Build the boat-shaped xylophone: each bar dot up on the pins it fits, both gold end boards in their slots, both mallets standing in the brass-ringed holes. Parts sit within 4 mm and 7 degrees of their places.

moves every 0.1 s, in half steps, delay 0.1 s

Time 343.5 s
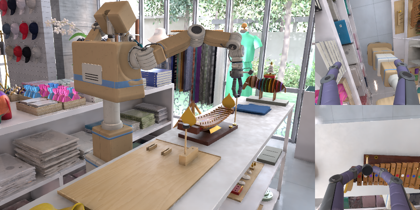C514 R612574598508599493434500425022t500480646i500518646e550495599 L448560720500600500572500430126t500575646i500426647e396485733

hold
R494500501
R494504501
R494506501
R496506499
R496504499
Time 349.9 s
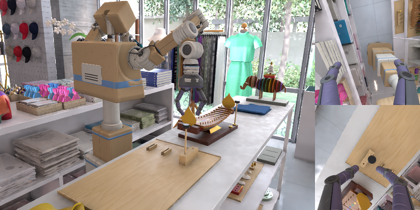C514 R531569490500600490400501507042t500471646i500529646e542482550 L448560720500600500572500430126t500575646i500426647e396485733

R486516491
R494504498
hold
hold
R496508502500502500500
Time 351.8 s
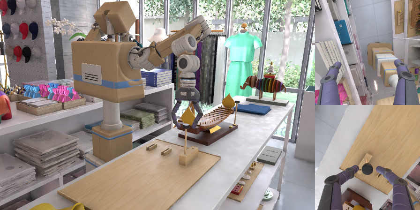C514 R529580489499599490400500510042t500471646i500529646e543488544 L448560720500600500572500430126t500575646i500426647e396485733

hold
Rt500505500i500495500
hold
Rt500505500
Rt500505500i500495500
Rt500505500i500495500
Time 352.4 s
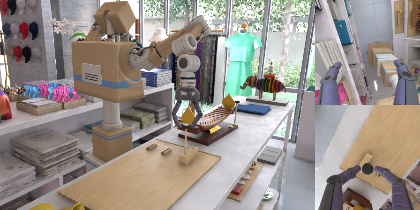C514 R529580489499599490400500510033t500475646i500525646e543488544 L448560720500600500572500430126t500575646i500426647e396485733

Rt500505500i500495500
Rt500505500i500495500
Rt500505498i500492497
Rt500514494i500477491
Rt500523489i500465482
R497488500t500525488i500463480
R497472500t500526488i500463480
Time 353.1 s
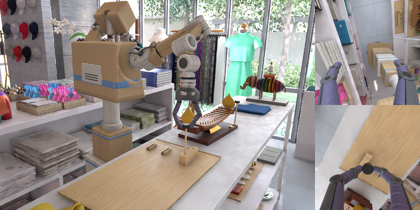C514 R529580489499599490400500510022t500481645i500520646e543488544 L448560720500600500572500430126t500575646i500426647e396485733

R497456500t500520491i500470486
R496448499t500514495i500479492
R498440499t500511496i500483494
R500430500
R520434511i500482493
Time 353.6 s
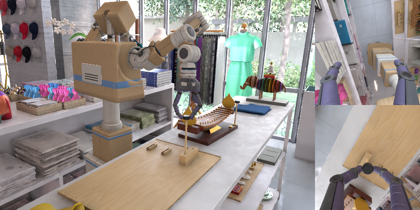C514 R529571489499599489400500510022t500481645i500519646e542483547 L448560720500600500572500430126t500575646i500426647e396485733

R554448526500502500500
R583470540
R600490549500502500500
R600504552501502498500t500513495i500480492
R600506554501502498500t500516494i500476490
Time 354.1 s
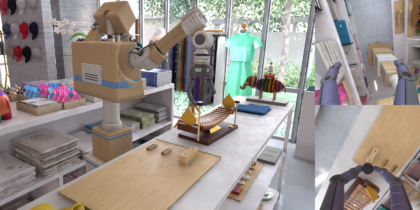C514 R545559496498599489401499511022t500481646i500520646e542478558 L448560720500600500572500430126t500575646i500426647e397485733

R595506558501502498500t500513495i500480492
R596506563t500516494i500476490
R590506570500502497500t500518492i500473487
R585506576t500521491i500469485
R580506582501502498500t500520491i500471486
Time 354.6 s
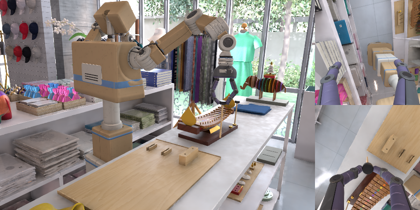C514 R571562512498599489401499513022t500481645i500519646e546480568 L448560720500600500572500430126t500575646i500426647e396485733

R572506588501504498500t500521491i500470485
R564506592t500518493i500473488
R556506598501502498500t500521491i500470485
R548506605501502498500t500519492i500471487
R540504608t500521491i500470485
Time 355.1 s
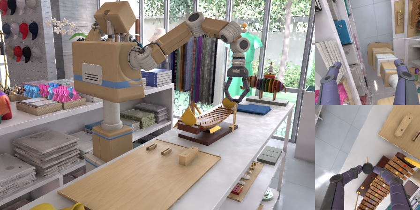C514 R591564536498599489401499515021t500481645i500519646e547482577 L448560720500600500572500430126t500575646i500426647e396485733

R533504610501502498500t500523490i500466483
R528506611t500518493i500474488
R520506610501502498500t500511496i500482494
R517506615
R513508610501502498500t500513495i500480492
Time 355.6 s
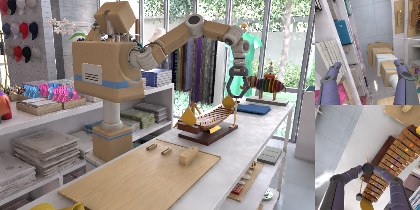C514 R600567562498599489401500517021t500481646i500519646e546484589 L448560720500600500572500430126t500575646i500426647e396485733

R512514601t500512496i500482493
R507520576502502501500t500513495i500480492
R502526548t500511496i500482493
R499522523
R498512509t500512496
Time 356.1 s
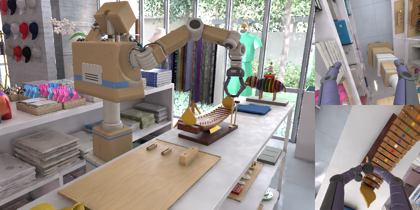C514 R604572588497599489402499519022t500481646i500520646e547488596 L448560720500600500572500430126t500575646i500426647e396485733

R497500500501500498500
hold
hold
hold
hold
R496500499
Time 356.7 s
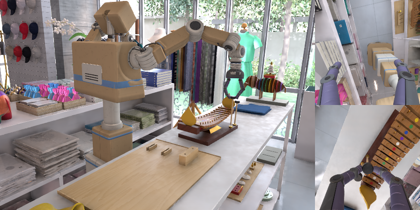C514 R604574589498599490402500518022t500481646i500520646e547489597 L448560720500600500572500430126t500575646i500426647e396485733

R496504499
R496506499
R497504500
R497502500
R497502497
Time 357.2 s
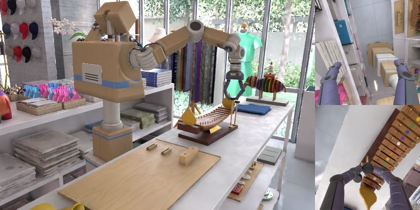C514 R604575589498599490402500518022t500481646i500520646e548490597 L448560720500600500572500430126t500575646i500426647e396485733

R496504499
R496504499
R496506499
R496508499
R497508500
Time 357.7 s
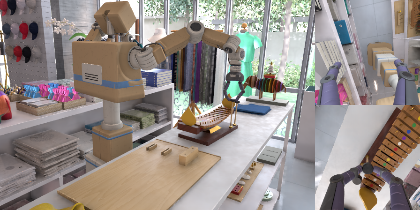C514 R604578589498599490402500519022t500481646i500520646e548491598 L448560720500600500572500430126t500575646i500426647e396485733

R497508500
R496508499
R496508499
R496508499
R497508500
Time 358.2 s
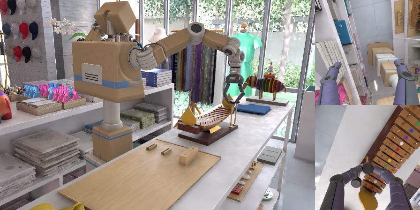C514 R604580589498599490402500519022t500481646i500520646e549492598 L448560720500600500572500430126t500575646i500426647e396485733

R497506500
hold
R496498499
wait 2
Rt500506498i500491497
R496498499t500501500i500499500
Rt500498500i500502500
Rt500496500i500504500
R497496500t500491500i500507500
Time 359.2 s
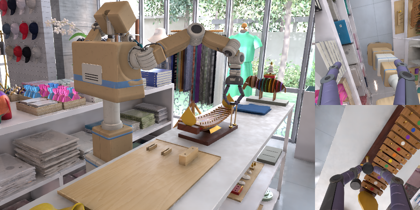C514 R604582589498599490402500518025t500480646i500521647e549493599 L448560720500600500572500430126t500575646i500426647e396485733

R497492500i500507500
R496478499t500495500i500504500
R496462499
R496438499
R496418499
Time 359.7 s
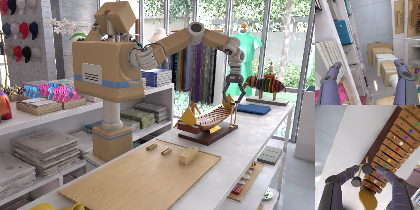C514 R604580589498599490402500519040t500471646i500528647e548491598 L448560720500600500572500430126t500575646i500426647e396485733

R496412499
R497416500
R497432500
R496452499
R496474499
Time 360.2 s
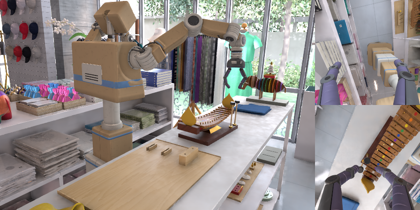C514 R604558589498599490402500518040t500471646i500528647e544482592 L448560720500600500572500430126t500575646i500426647e396485733

hold
hold
hold
hold
hold
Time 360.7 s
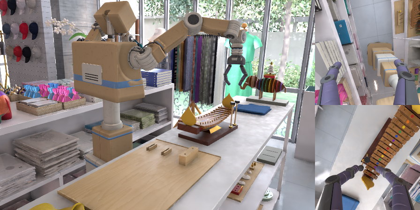C514 R604556589498599490402500518040t500471646i500528647e544481591 L448560720500600500572500430126t500575646i500426647e396485733

hold
R496498499
hold
hold
